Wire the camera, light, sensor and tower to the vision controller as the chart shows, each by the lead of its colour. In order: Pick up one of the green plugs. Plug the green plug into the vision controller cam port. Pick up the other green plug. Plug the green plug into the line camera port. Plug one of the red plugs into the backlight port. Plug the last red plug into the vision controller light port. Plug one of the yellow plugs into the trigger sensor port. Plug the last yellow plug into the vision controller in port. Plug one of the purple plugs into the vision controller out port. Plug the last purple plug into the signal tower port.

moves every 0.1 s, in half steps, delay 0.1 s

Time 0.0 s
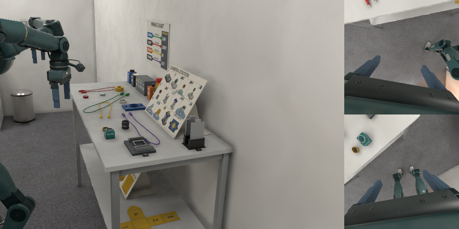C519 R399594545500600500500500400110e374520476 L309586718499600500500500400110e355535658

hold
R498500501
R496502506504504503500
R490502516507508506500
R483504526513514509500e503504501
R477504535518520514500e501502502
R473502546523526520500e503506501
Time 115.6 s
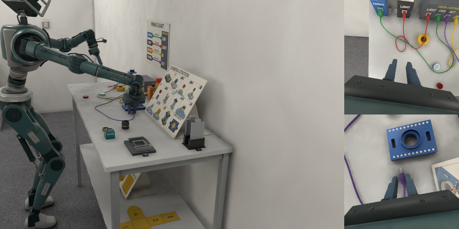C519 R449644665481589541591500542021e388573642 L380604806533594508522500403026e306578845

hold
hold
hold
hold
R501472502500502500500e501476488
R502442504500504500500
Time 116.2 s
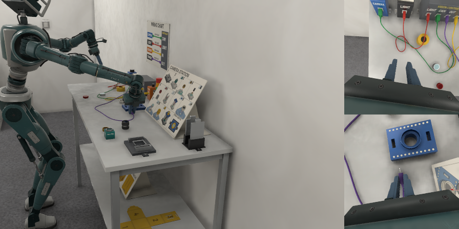C519 R449644665481589541591500542011e388573642 L380604806533594508522500403026e306578845

R502416510500512500500
R505400520501518502500
R508388527501526502500
R510386535501536502500
R515398546503546501500e485454476
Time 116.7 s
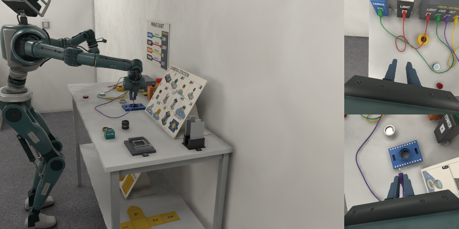C519 R451622669487589543595500530011e385562634 L380604806533594508522500403026e306578845

R519418555503554501500
R519444560503560501500
R519464560503560501500
R520480557503560501500
R523492558503560501500
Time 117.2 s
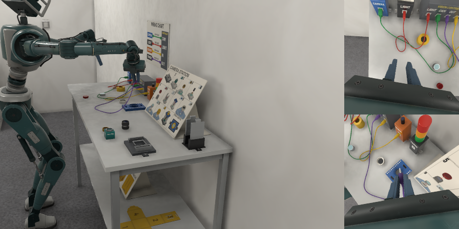C519 R456602683509589545598500481011e382553629 L380604807533594508522500403026e306578845

R520502557503560501500e506484513
R519506555503560501500e513480523
R518512553503558501500
R518520549502554499500
R515528542502548499500
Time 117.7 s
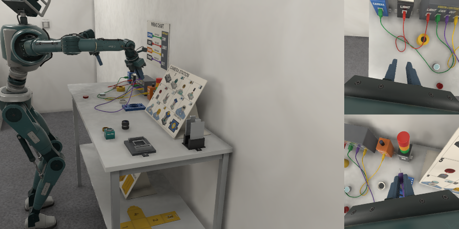C519 R461603698532588535574500433011e384549634 L380604806533594508522500403026e306578845

R512532536501542502500
R510538531501536502500
R509536524500530500500
R506530517502522499500
R503520512502514499500
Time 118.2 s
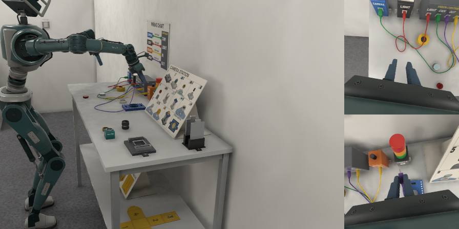C519 R465612707542588521545500411011e389549643 L380604807533594508522500403026e306578845

R501512506
R501504502500502500500
hold
hold
R504526498e503504507
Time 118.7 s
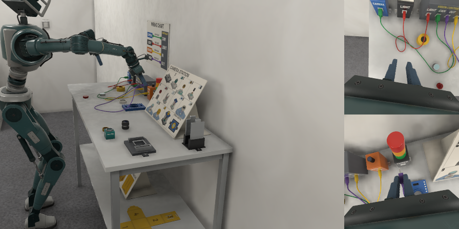C519 R465614709544588519539500408011e390550646 L380604806533594508522500403026e306578845

R510554498
R512572497
R514572496
R513562499
R514546502
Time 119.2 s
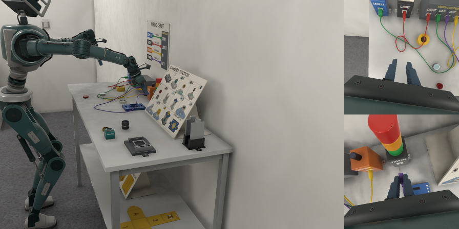C519 R468629708544588519539500408011e391556649 L380604806533594508522500403026e306578845

R518528505
R516512506
R511502504
R504500503
hold
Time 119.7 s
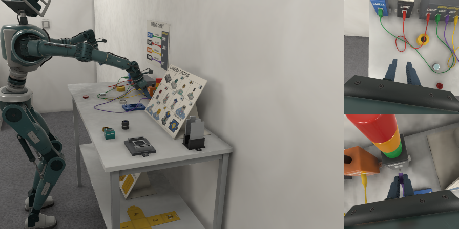C519 R471635709544588519539500408011e393561653 L380604806533594508522500403026e306578845

hold
R503500501
R506500504
R509502505
R509502505
R509500505
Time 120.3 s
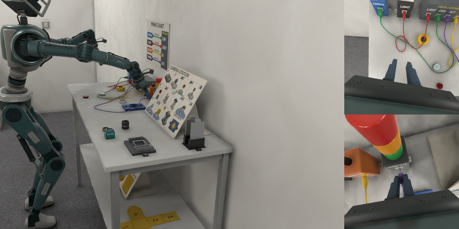C519 R472635710544588519539500408011e393561655 L380604806533594508522500403026e306578845

R511500504
R512500503
R513500505
R515500504
R516500506
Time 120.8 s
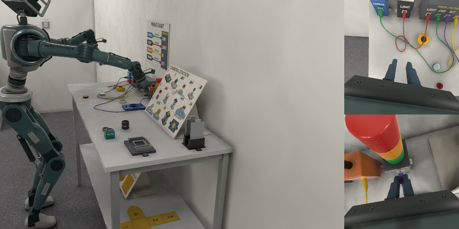C519 R474635711543588519539500408011e394562657 L380604806533594508522500403026e306578845

R519500507
R521500508e505500520
R521500508
hold
R512500503
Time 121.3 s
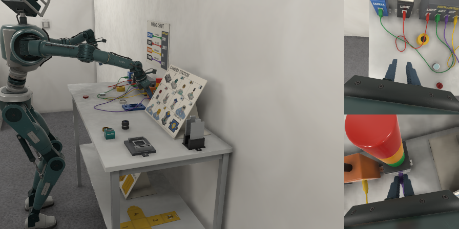C519 R475635711542589518539500408011e394562660 L380604806533594508522500403026e306578845

R507500501
R504500500
R502500499
R499500498
hold
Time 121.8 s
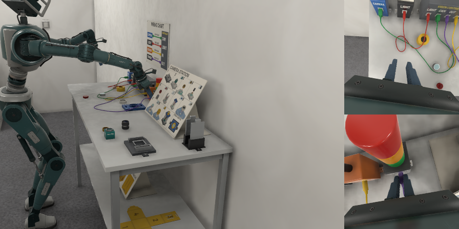C519 R475635711543588519539500408011e394562659 L380604807533594508522500403026e306578845

hold
R499500498500500500514
hold
hold
hold
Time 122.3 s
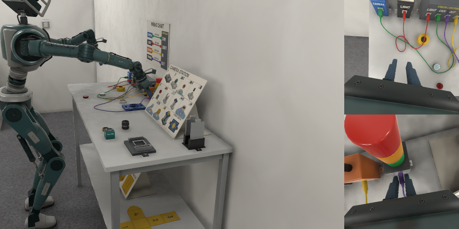C519 R475635711544588519539500408021e394562659 L380604807533594508522500403026e306578845

L500500500500500500540
R496486500 L500500500500500500540
R489464494 L500500500500500500540
R480440490 L500500500500500500540
R469426486 L500500500500500500535
